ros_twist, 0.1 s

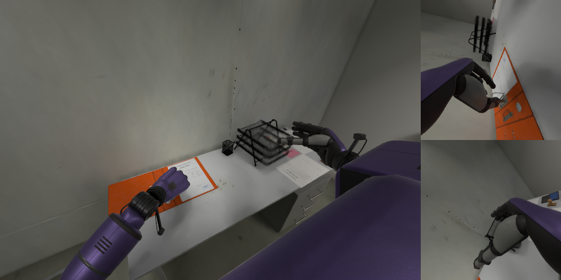R 530 -707 433, 92 35 -17, 35 -93 -2, 168, tips 26 -18 216, 37 182 218, 7 183 219, -22 184 213, -49 181 180. L 768 -150 86, 69 -4 -72, -14 97 -19, 6, tips 27 -50 217, 37 -113 219, 10 -52 150, -15 -46 157, -36 -66 178. Camera 118 -41 857, 72 -38 -57, -46 -89 1

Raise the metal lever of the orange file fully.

right_twist: {linear: {x: 0.000, y: 0.000, z: 0.000}, angular: {x: 0.00, y: 0.00, z: 0.00}}
right_gripper: {position: 0.168}
right_thumb: {thumb_x: 0.000, thumb_y: 0.000, thumb_z: 0.000}
right_index: {index_x: 0.000, index_y: 0.000, index_z: 0.000}
right_middle: {middle_x: 0.000, middle_y: 0.000, middle_z: 0.000}
right_ring: {ring_x: 0.000, ring_y: 0.000, ring_z: 0.000}
right_little: {little_x: 0.000, little_y: 0.000, little_z: 0.000}
left_twist: {linear: {x: 0.058, y: -0.013, z: -0.072}, angular: {x: 0.00, y: 0.00, z: 0.00}}
left_gripper: {position: 0.005}
left_thumb: {thumb_x: 0.000, thumb_y: 0.000, thumb_z: 0.000}
left_index: {index_x: 0.000, index_y: 0.000, index_z: 0.000}
left_middle: {middle_x: 0.000, middle_y: 0.001, middle_z: -0.019}
left_ring: {ring_x: 0.002, ring_y: -0.006, ring_z: -0.014}
left_little: {little_x: -0.001, little_y: 0.012, little_z: -0.013}
